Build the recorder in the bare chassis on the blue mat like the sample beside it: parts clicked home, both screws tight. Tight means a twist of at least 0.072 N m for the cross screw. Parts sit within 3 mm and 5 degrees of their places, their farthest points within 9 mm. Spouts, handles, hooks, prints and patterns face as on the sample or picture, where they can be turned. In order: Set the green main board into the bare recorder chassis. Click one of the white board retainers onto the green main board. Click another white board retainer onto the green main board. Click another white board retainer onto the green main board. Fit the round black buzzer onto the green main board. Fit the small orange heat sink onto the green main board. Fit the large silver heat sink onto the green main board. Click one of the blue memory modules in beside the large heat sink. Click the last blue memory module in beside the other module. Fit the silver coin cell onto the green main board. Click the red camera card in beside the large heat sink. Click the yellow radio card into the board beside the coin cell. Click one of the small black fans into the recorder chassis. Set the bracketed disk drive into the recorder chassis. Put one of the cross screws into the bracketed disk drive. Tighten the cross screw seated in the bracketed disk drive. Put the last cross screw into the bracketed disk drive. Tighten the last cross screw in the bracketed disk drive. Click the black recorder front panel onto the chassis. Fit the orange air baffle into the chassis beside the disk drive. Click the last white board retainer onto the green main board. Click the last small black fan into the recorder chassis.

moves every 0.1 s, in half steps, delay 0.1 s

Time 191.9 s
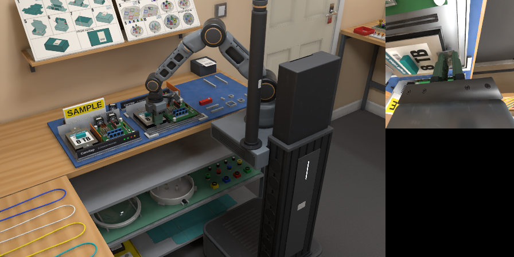C531 R451724634501600499576499435013e514617630

R500502500500380500500
R500500500500382500500
R500500500500382500500
R500500500500382500500
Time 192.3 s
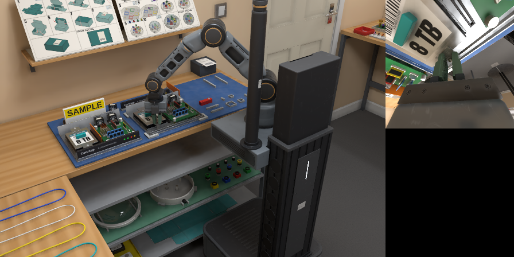C531 R451724634501600500598499519013e514618630

R500500500500382500500
R500500500500382500500
R502500499500380500500
R503500501500380500500
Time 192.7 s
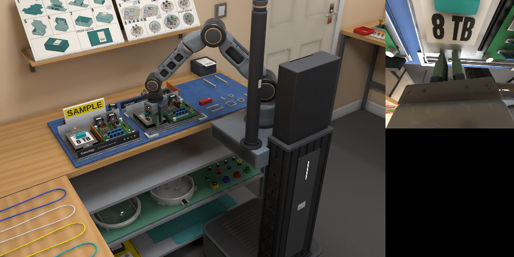C531 R451724634501600500547499588013e514618629

R501500502498382501500
R500500500500382500500
R500500500500380500500
R500500500500382500500
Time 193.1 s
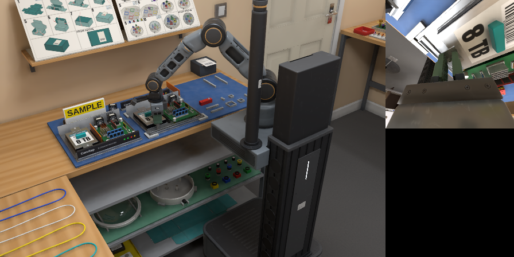C531 R451724634501600500460500591013e514617629

R500500500500382500500
R500498500500380500500
R500498500500380500500
R500500500500382500500
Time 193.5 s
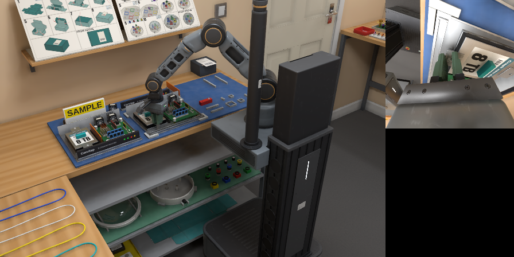C531 R451724634501600500403501525013e514617629

R500500500500382500500
R500500500500382500500
R500500500500380500500
R500500500500382500500
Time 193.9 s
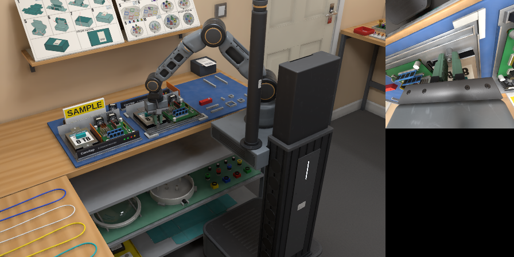C531 R451724634501600500420501440013e514618629

R500500500500390500487
R501500502500432500500
R501500502498476501500
hold
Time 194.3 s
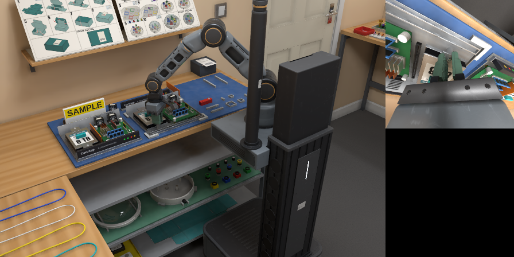C531 R451724634501600500471500404013e514617630

R500498500500500500500
hold
hold
hold
R500498500500546500500
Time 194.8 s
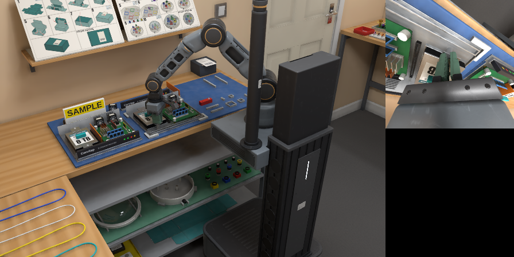C531 R451724634501600500472500404007e514617630

R500498500500592500500
R500498500500610500500
R500498500500610500500
R500498500500610500500
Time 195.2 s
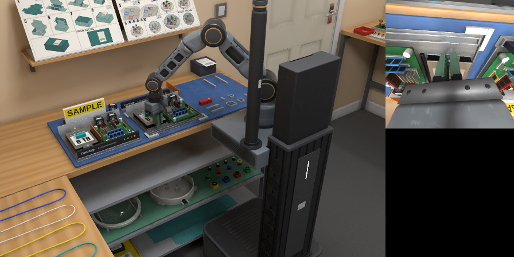C531 R451724634501600500419500441007e514617630

R500498500500610500500
R500498500500610500500
R500498500500610500500
R499498498500610500500
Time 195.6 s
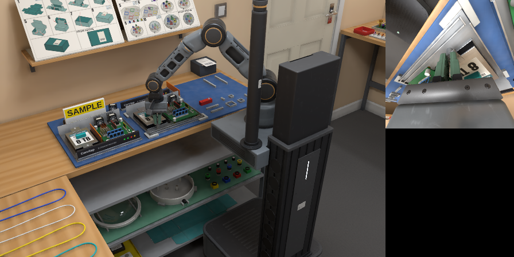C531 R451724634501600500402501520007e514617630

R497498499500610500500
R497498499499610498500
R497498499500610500500
R497498499500610500500
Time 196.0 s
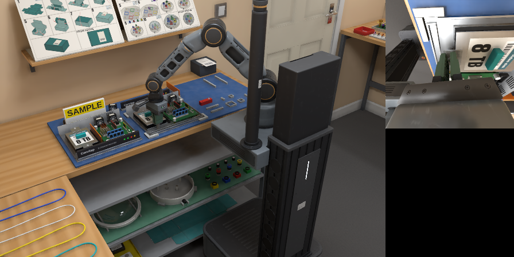C531 R451724634502600500449501586007e514618629

R497498499500610500500
R498498501500610500500
R498498501501612502500
R498498501501612502500
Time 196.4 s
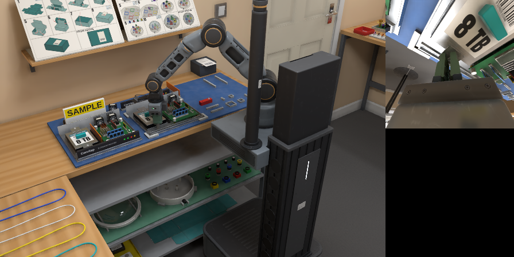C531 R451724634502600500529500596007e514618629

R498498501500610500500
R498498501500610500500
R498498501501610502500
R498498501501610502500
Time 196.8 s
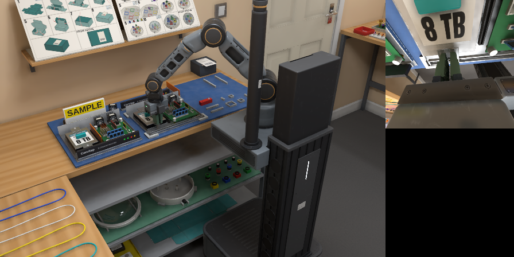C531 R451724633502600500590499543007e514617629

R498498501500606500500
R498498501500582500500
R500500500500482500500
hold
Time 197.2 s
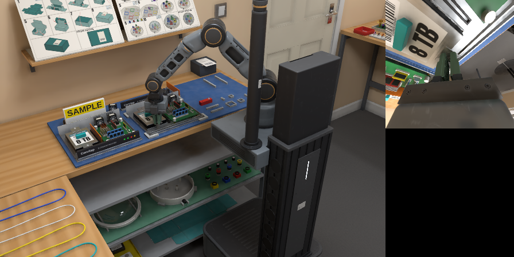C531 R451724634501600500599499483007e514618629

hold
hold
hold
R500500500500532500500
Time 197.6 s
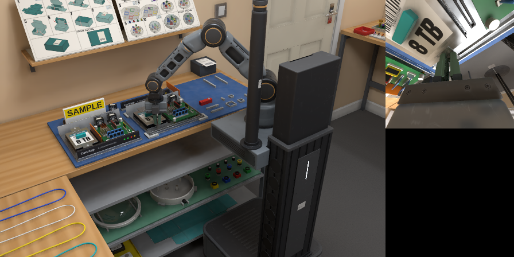C531 R451724634501600500600499502007e514618629

R498500501500564500500
R498500501500574500500
R498500501501576502500
R498500501501578502500
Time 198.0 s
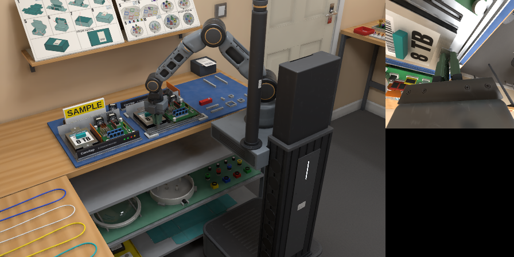C531 R451724634501600500588499453007e514618629

R497500499500574500500
R497500499500546500500
hold
R498500501
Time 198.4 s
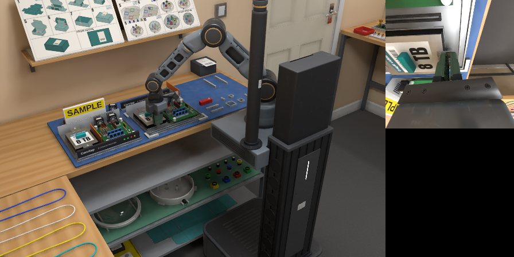C531 R451724633501600500567499425007e514618629

hold
R498500501500500500510
R498500501500500500506
hold
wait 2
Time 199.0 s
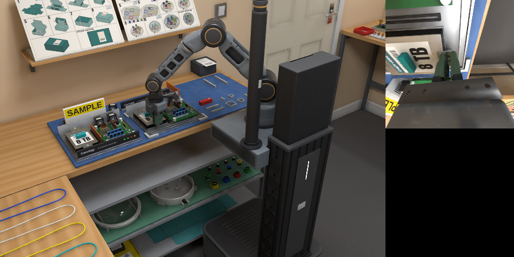C531 R451724634501600500566499425016e514618629

hold
R502500499500492500500
R500500500500454500500
R500500500500414500500
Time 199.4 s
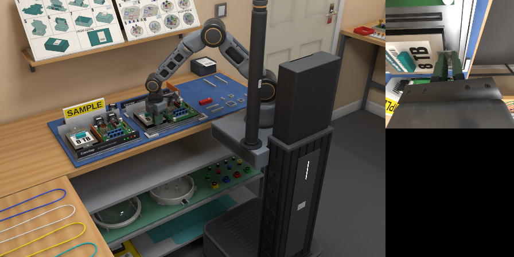C531 R451724634501600500577499436013e514618629

R500500500500396500500
R500500500500392500500
R500500500500392500500
R501500502500390500500
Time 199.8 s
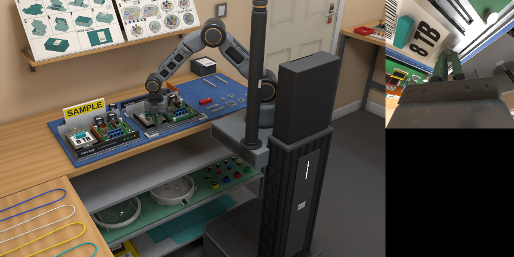C531 R451724634501600500599499510013e514618629

R501500502500390500500
R500498500500392500500
R500498500499392498500
R500500500499398498500
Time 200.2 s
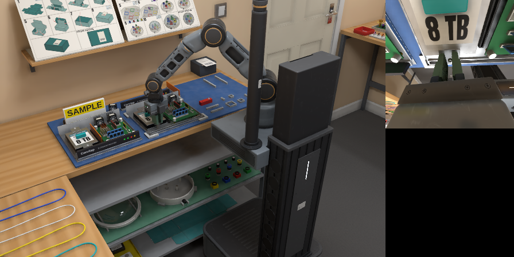C531 R451724634501600500560499580013e514618629

R500502500500436500500
hold
hold
R500498500500500500487
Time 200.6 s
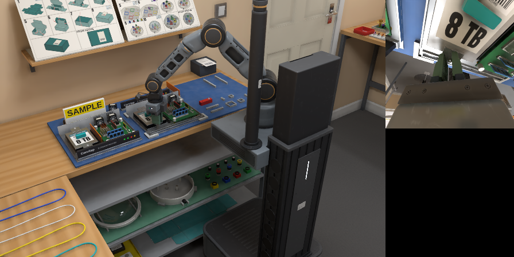C531 R451724634501600500535500594013e514618629

hold
hold
hold
hold
hold
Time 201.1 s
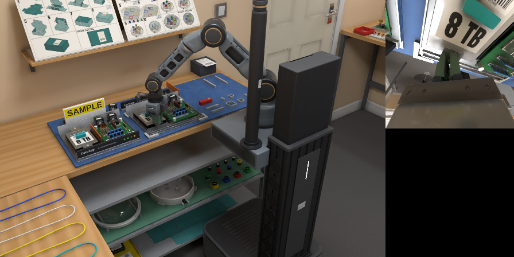C531 R451724634501600500535500594007e514618629

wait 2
R500500500500542500500
R500500500500584500500
R500500500500598500500
R500500500500480500500
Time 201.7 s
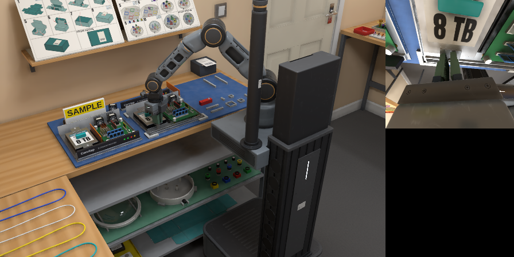C531 R451724634501600500575499566007e514618629

hold
hold
hold
hold
R500500500500534500500
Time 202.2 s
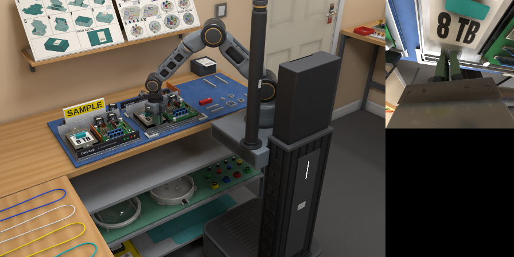C531 R451724634501600500554499584007e514618629

R500500500500568500500
R500500500500582500500
R499500498500578500500
R499500498500548500500
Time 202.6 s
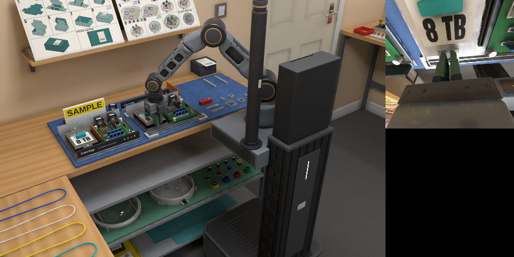C531 R451724634501600500587499550007e514618629

R499500498498518501500
hold
hold
R499500498500500500516
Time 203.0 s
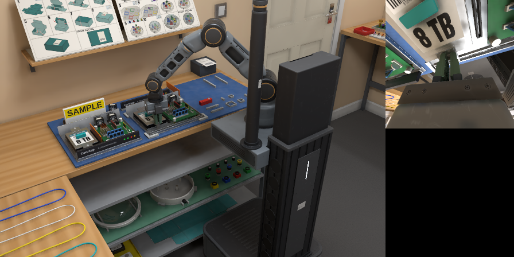C531 R451724634501600500593499536007e514618630

hold
hold
hold
hold
hold
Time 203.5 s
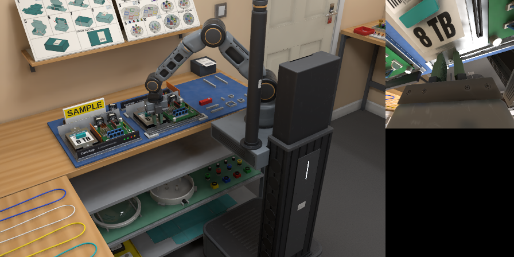C531 R451724634501600500593499536023e514618629

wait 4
R501502502
hold
hold
hold
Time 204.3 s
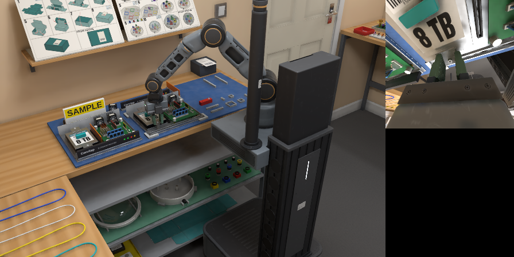C531 R451724634501600500593499536023e514618630

R505484504
R512470512500496500500
R527474528501482502500
R542486545500468500500
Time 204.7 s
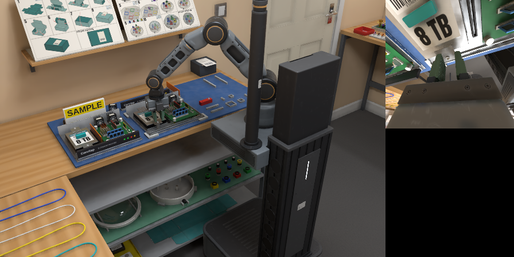C531 R454720637501600500591499542023e518614631

R553494556500458500500
R560496564500454500500
R565496568502454499500
R565496568502454499500
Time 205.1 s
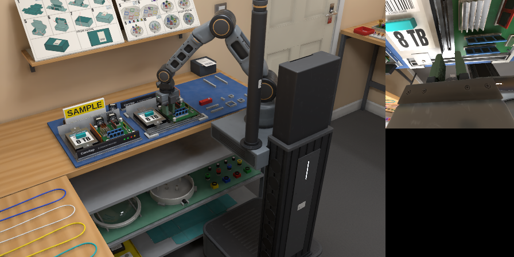C531 R466719650501600500572500569023e526609636

R561498566500456500500
R559500562500458500500
R558500561502458499500
R558502561502458499500
